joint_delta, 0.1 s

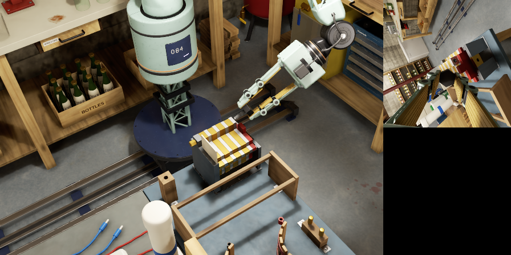R joints -13 48 97 -53 76 -93, 775 -93 238, -15 -83 -54, 57 37 -73, 40. Torso joints 153. Base. Camera 1597 -715 1227, -62 31 -72, 52 85 -8

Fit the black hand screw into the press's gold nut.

R449556478471583320491 B500500500
